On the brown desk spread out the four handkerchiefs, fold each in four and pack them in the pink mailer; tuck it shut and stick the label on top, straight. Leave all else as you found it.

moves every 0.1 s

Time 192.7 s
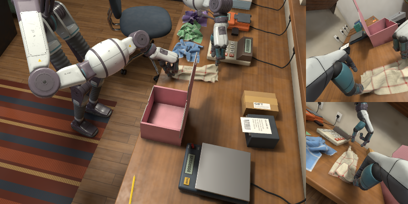C548 R522737506521598496596479482000t521547654i525564655m509556578e390695446 L574722514500600494491506599030t521477653i522407654m509446593e515683638

R498505493
hold
hold
hold
hold
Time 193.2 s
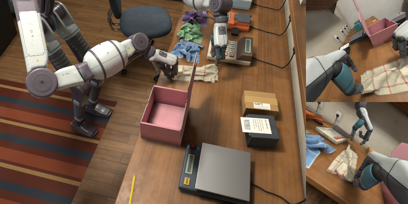C548 R522739504521598496596479482000t521547654i525564655m509556578e389695445 L574722514500600494491506599030t521477653i522407654m509446593e515683638

Rt502517495
Rt501509497i501493497m500499504
Rt501496499i499507500m500500507
Rt501488500i498516500m500498510
Rt501487500i498517500m500500508
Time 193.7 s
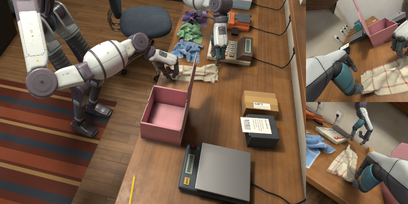C548 R522739504521598496596479482004t521540653i524575655m509554588e389695445 L574722514500600494491506599030t521477653i522407654m509446593e515683638

Ri499511500m500500506
Rt500497500m500500504
hold
Ri500499500
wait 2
R500498500 L499499501500499500500t500502500i499498500
